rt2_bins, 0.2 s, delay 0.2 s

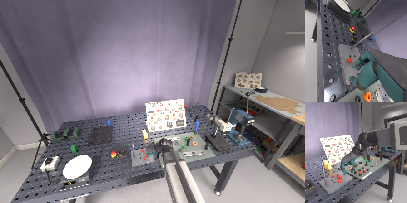R 650 94 934, 11 -9 -99, 64 77 0, 27, tips 15 27 122, 23 68 123, 6 68 123, -8 31 77, -18 32 68. Base. Camera 44 161 1720, 88 -11 -47, -12 -99 0

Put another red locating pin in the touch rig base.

0 130 102 122 136 135 104 181 128 128 128 128 128 128 128 128 128 128 128 128 128 127 129 128 128 128
